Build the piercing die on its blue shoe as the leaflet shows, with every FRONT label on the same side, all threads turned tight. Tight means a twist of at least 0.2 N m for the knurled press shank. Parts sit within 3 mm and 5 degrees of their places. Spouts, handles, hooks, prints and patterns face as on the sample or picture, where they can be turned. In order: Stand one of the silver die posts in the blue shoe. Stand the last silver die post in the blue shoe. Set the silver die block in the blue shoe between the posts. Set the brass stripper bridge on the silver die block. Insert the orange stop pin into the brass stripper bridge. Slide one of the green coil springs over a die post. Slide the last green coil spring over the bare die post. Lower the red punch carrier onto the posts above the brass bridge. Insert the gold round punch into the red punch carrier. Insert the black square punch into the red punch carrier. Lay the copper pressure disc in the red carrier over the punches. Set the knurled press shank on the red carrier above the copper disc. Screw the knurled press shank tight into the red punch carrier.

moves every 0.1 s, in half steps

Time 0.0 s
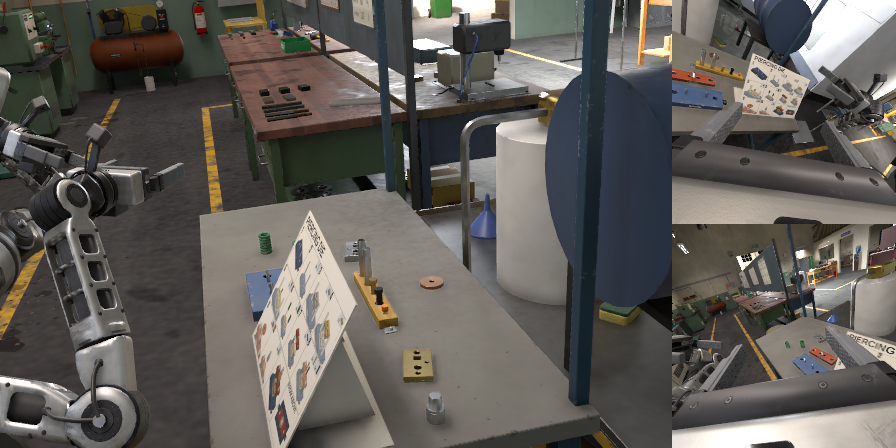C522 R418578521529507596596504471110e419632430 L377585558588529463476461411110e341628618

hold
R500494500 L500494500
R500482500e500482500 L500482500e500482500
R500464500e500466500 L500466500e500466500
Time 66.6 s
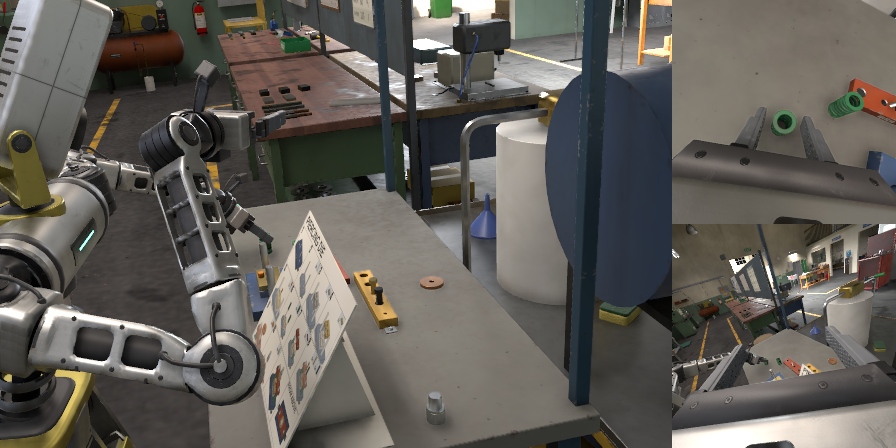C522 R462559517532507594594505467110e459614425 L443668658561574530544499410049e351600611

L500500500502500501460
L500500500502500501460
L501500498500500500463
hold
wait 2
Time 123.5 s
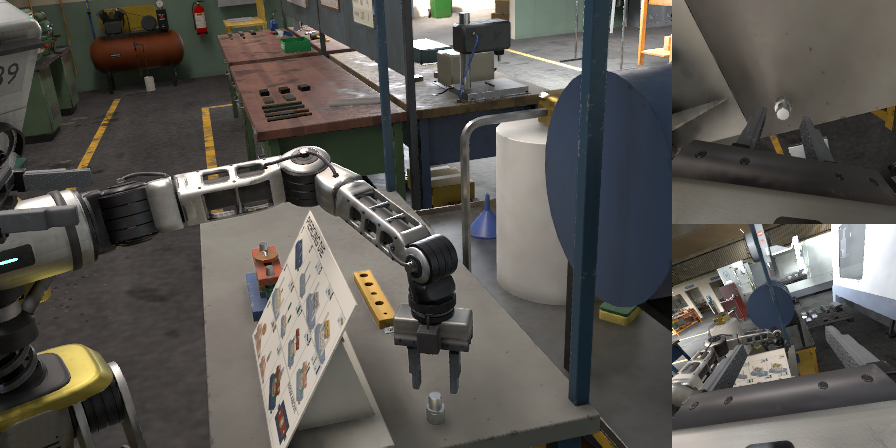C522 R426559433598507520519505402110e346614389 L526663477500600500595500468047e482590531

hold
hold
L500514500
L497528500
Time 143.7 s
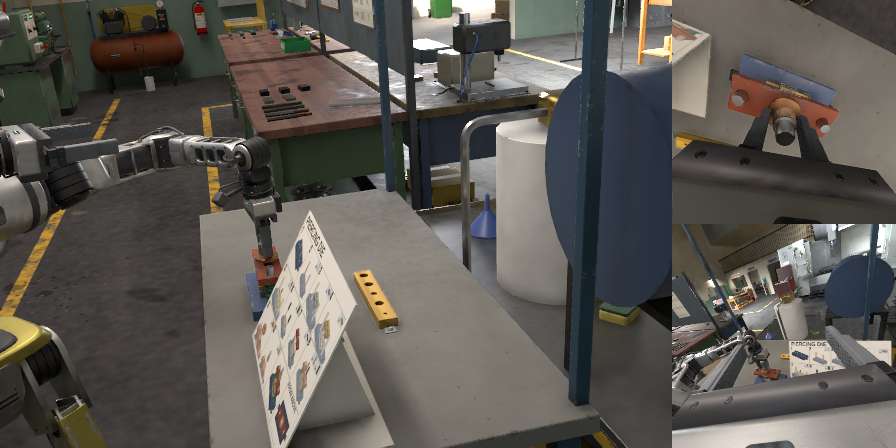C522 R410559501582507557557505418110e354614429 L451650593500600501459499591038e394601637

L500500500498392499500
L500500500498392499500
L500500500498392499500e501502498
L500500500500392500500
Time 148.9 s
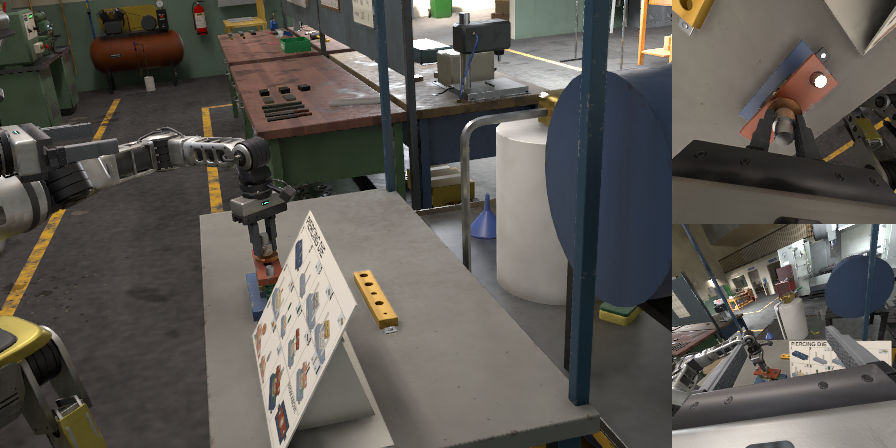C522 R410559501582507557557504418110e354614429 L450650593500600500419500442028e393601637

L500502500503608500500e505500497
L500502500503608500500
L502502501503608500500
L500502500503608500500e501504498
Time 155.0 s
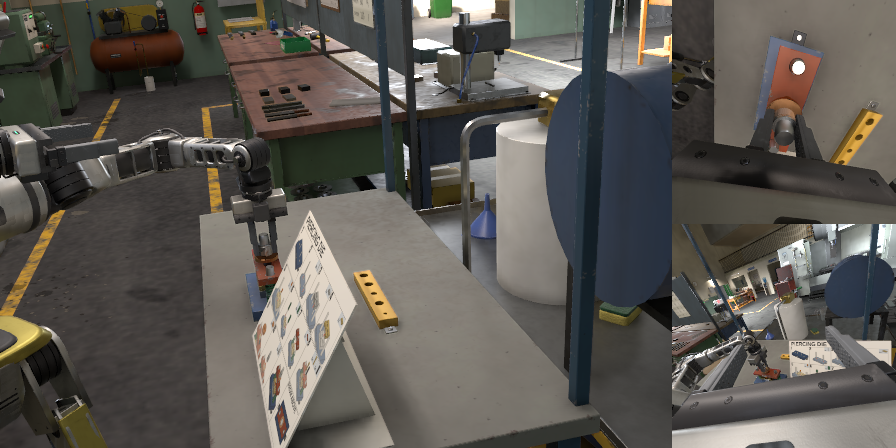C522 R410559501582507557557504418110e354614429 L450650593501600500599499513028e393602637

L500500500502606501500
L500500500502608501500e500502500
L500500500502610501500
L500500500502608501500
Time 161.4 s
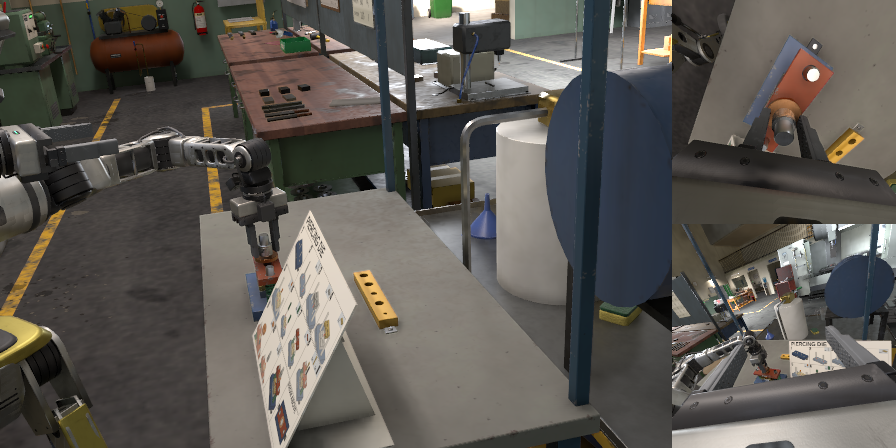C522 R410559501582507557557504418110e354614429 L450651593500600501586500550038e394601637

L500500500500500500500
hold
L500500500500500500462
hold
hold
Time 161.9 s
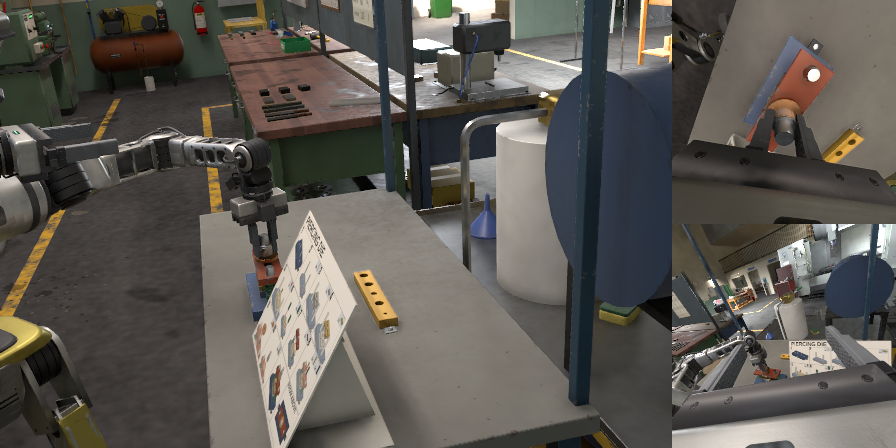C522 R410559501582507557557505418110e354614429 L450651593500600501586500551028e394601637

hold
L500500500500504500500
L500500500500534500500e497508500
L500500500500574500500
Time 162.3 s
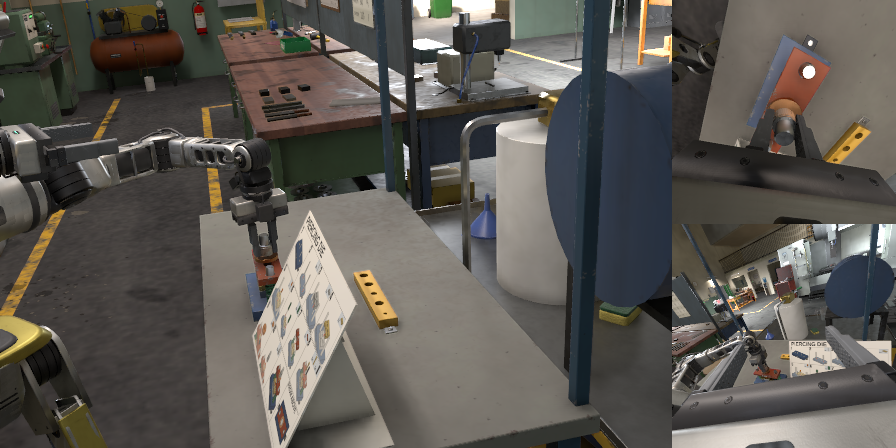C522 R410559501582507557557505418110e354614429 L450651593500600501594500534028e394602637

L500500500500594500500
L500500500500600500500
L500500500500600500500e500500500
L500500500502600501500
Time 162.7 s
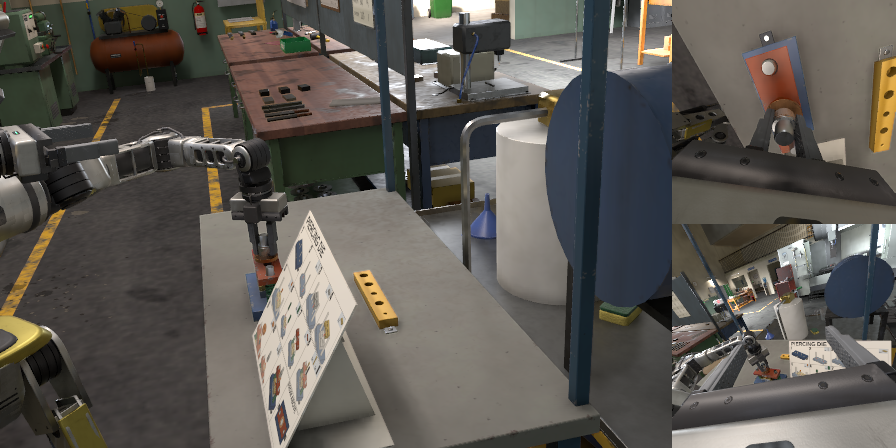C522 R410559501582507557557504418110e354614429 L450651593501600500592500461028e393601637

L500500500502600501500
L500500500502602501500e501504498
L500500500502602501500
L500500500502600501500
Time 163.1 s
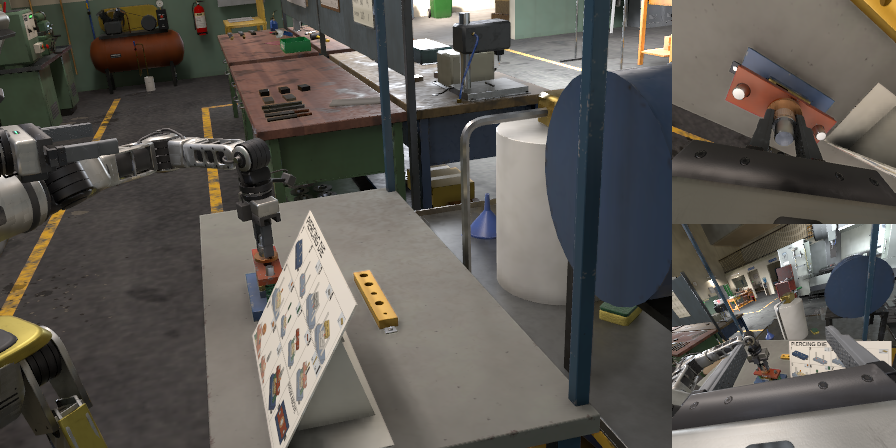C522 R410559501582507557557505418110e354614429 L450651593501600500539500408028e393602637

L500500500502600501500
L500500500502600501500
L500500500503600503500e504500498
L500500500504600501500
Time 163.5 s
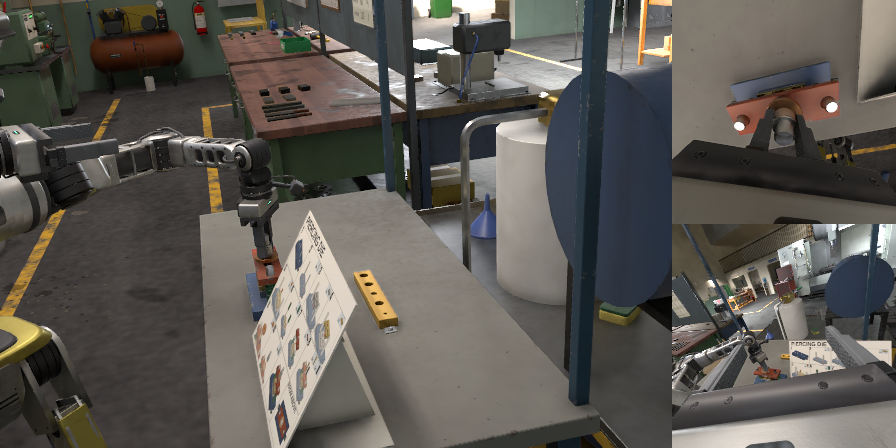C522 R410559501582507557557504418110e354614429 L450651593500600500465500406028e393601637

L500500500503600500500
L500500500503602500500
L500500500503602500500e505500497
L500500500503600500500
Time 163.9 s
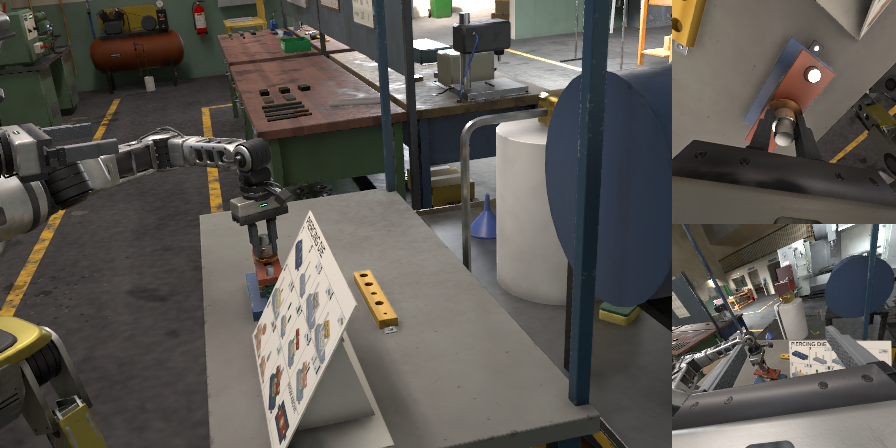C522 R410559501582507557557504418110e354614429 L450651593500600499410500456028e393601637

L502500501503600500500
L502500501503600500500e501502498
L500500500503600500500
L500500500503598500500
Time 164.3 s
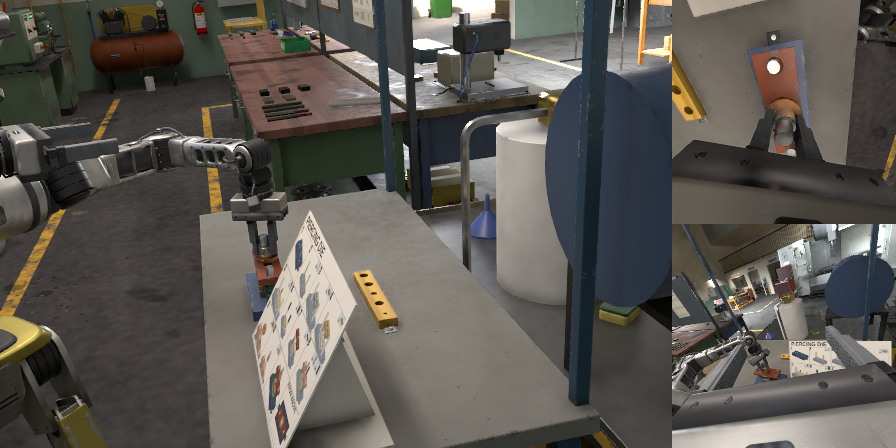C522 R410559501582507557557505418110e354614429 L450651593500600500405500530028e393601637

L500500500503566500500
L502500501503526500500
hold
hold
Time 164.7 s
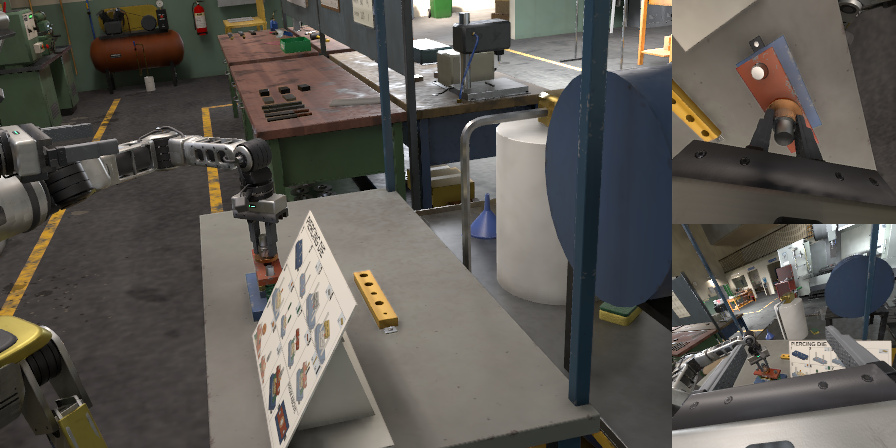C522 R410559501582507557557505418110e354614429 L450651593500600500413500549028e393601637

L500500500501526498500
L500500500501552498500
L500500500501562498500e501504498
L500500500503562500500
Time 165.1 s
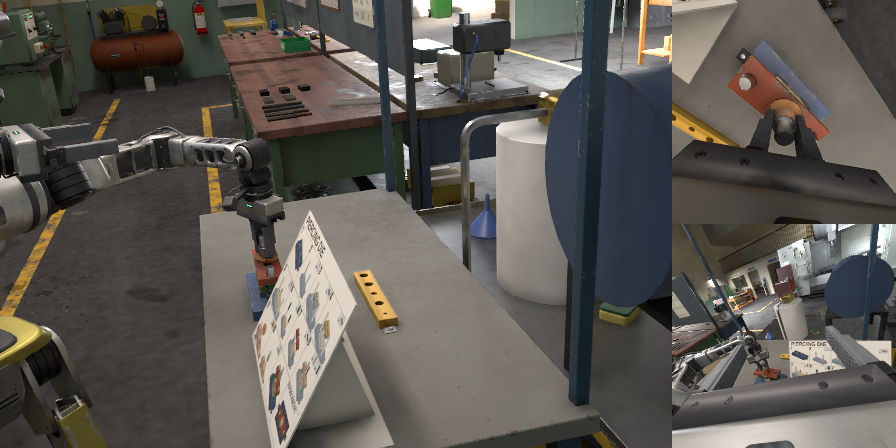C522 R410559501582507557557504418110e354614429 L450651593500600500437500577028e393601637

L502500501501562498500
L500500500501564498500
L500500500501564498500
L502500501502562501500e501506498
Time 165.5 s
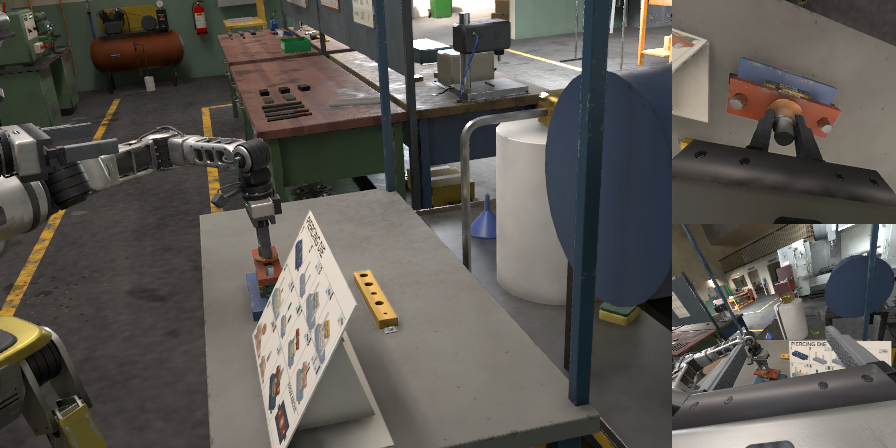C522 R410559501582507557557504418110e354614429 L450651593500600500480500598028e393600637

L502500501502562501500
L500500500501562498500
L500500500501562498500
L500500500500560500500
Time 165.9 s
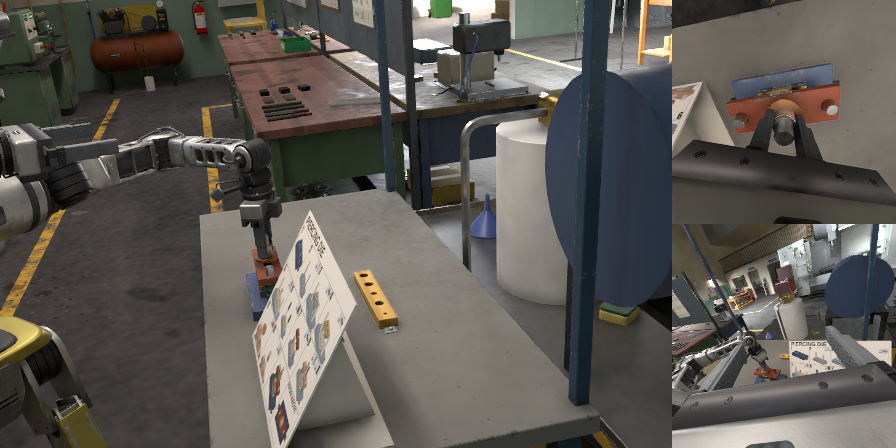C522 R410559501582507557557504418110e354614429 L450651593500600500525500597028e393601637

L500500500500538500500
hold
hold
L500500500501504498510
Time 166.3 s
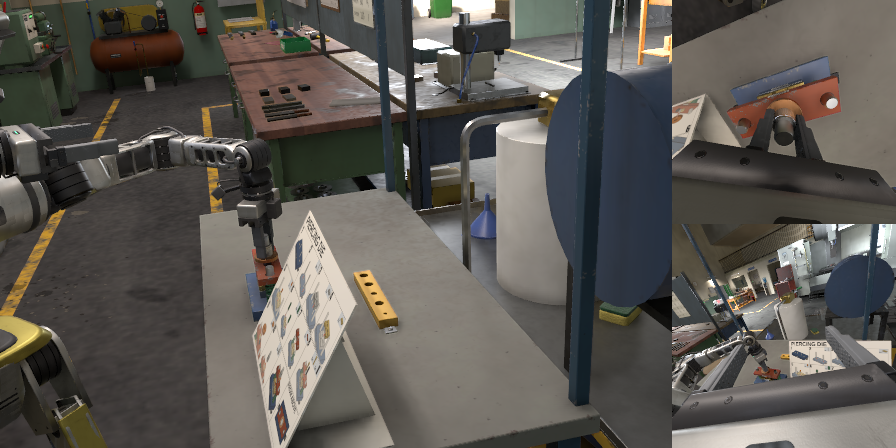C522 R410559501582507557557505418110e354614429 L450651593500600500535500594028e394601637

hold
hold
hold
hold
hold
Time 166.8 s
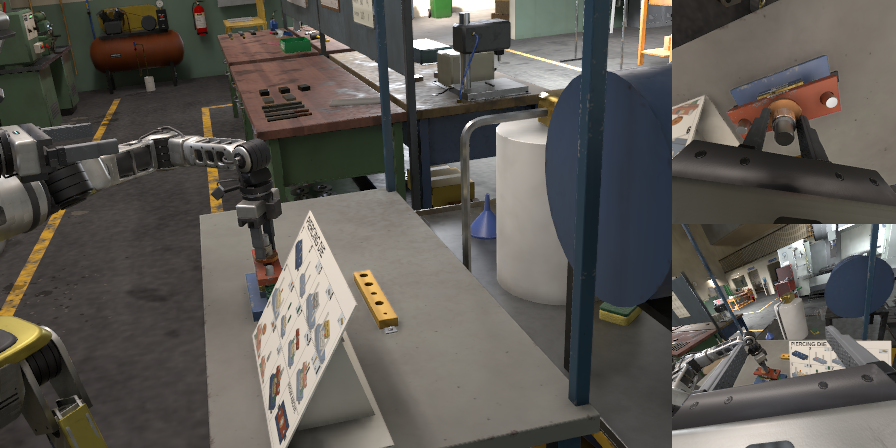C522 R410559501582507557557505418110e354614429 L450651593500600501536499593038e393601637

L500484500
L500464500
L500442500
L494426498499500502518
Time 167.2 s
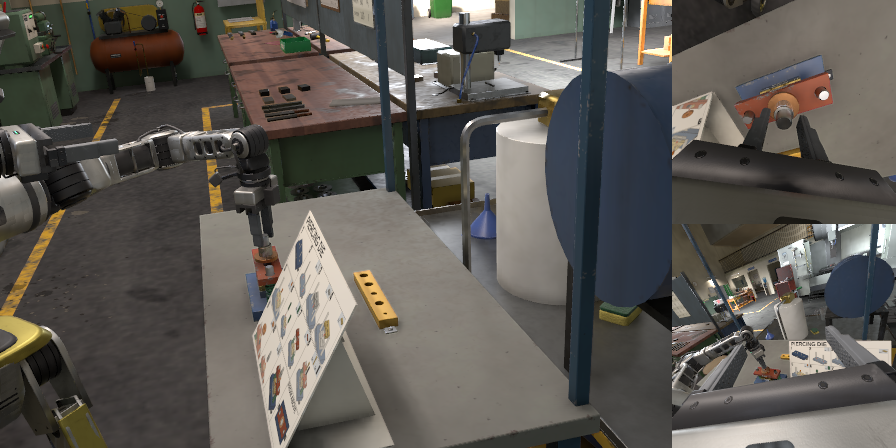C522 R410559501582507557557504418110e354614429 L450644593501600501536499593038e394600637

L472424493
L449432487500500500526e493512502
L437446485e489512504
L440458485500500500507e488502506
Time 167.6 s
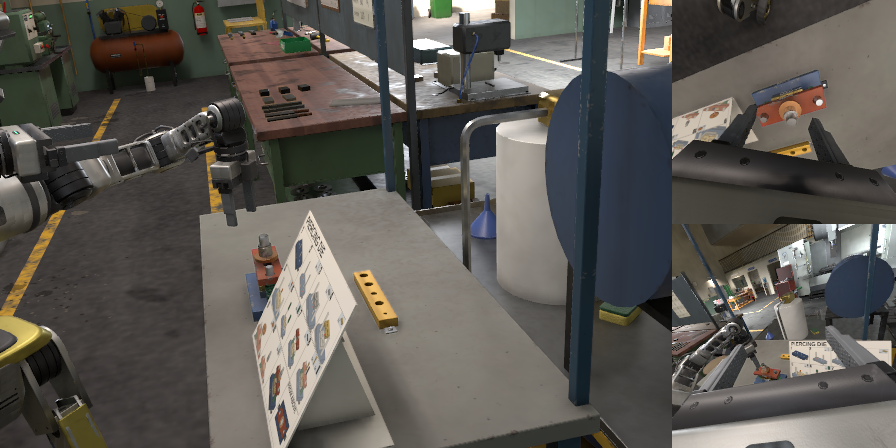C522 R410559501582507557557505418110e354614429 L439628590501600501536499593080e393601637

L453472488e492498504
L468482492e491490505
L483492496e496494502
Le500498500
